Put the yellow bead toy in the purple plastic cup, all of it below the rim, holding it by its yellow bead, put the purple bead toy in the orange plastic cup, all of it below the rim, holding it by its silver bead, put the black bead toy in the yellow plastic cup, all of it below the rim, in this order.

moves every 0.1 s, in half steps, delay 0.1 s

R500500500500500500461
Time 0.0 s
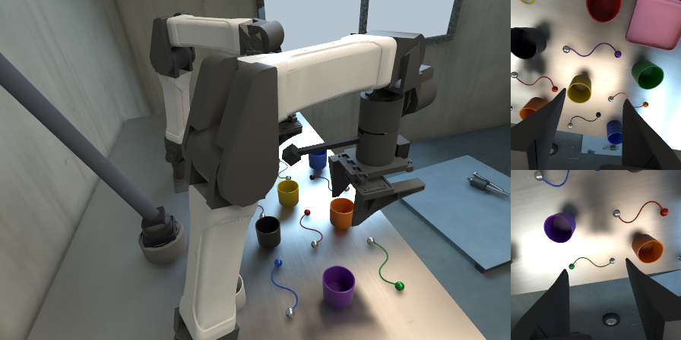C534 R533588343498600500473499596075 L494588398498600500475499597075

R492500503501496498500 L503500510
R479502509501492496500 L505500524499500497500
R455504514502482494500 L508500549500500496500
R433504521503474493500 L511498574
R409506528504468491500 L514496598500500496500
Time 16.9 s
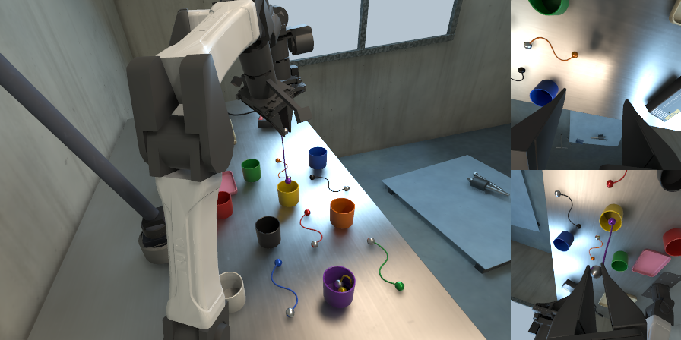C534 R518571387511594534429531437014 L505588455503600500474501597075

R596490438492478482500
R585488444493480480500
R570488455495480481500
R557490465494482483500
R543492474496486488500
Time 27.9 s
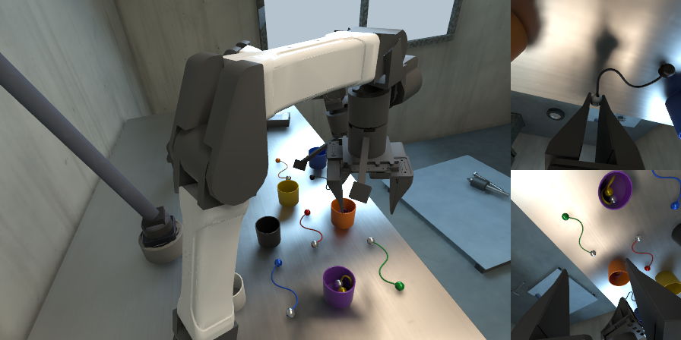C534 R542587340506600506401505515075 L545616404526597503471504596014

L441398550487494488500
L434406547488494493500
L444400538488492493500
L456390523488490493500
L463380500488492493500
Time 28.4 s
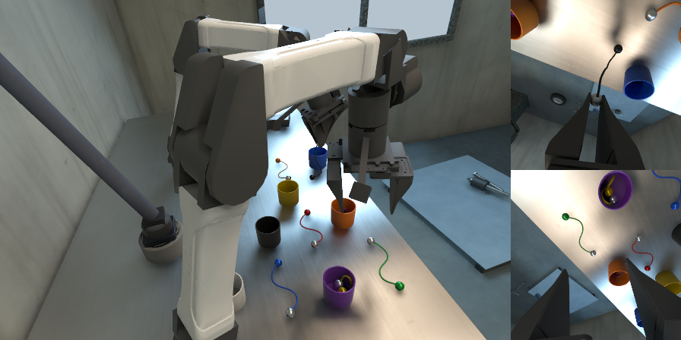C534 R542587340506600506401505515075 L533591415534594496465517592014

L465378479488492493500
L464392466488490493500
L457416452486488497500
L446452446487488506500
L441478444487484512500
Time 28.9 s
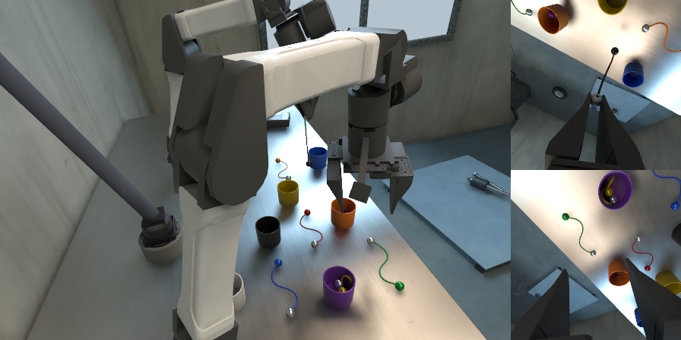C534 R542587340506600506401505515075 L525573409536593491459524588014

L443488444488482513500
L447492449488482513500
L453494457491486511500
L460494466492488510500
L470494477
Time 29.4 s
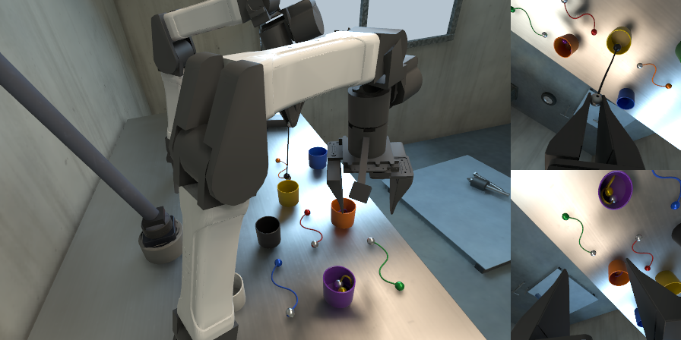C534 R542587340506600506401505515075 L514572397527595488445525580014

L482494486496496505500
L488494493
hold
hold
hold
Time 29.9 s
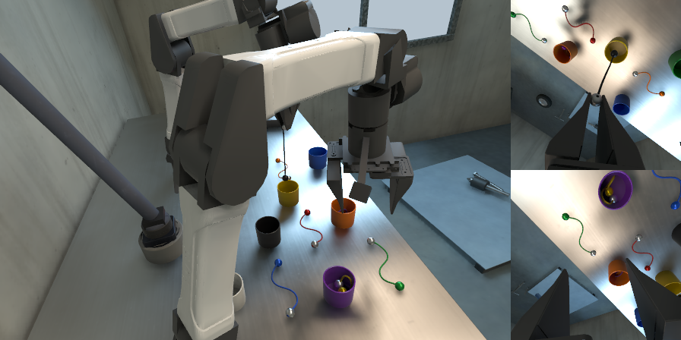C534 R542587340506600506401505515075 L512572396525596488444525579014

hold
L497500497
L501508498499500497500
L504526501503500497500
L505540509507500499500
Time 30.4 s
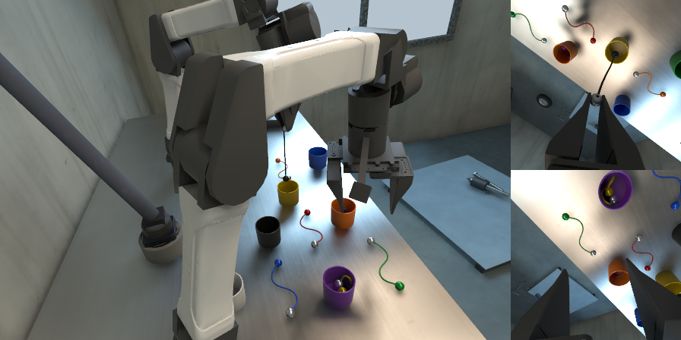C534 R542587340506600506401505515075 L513574396526596489444524579014

L511554515511500500500
L517562518514498502500
L513562510514498502500
L507564503514498502500
L501572503516498502500
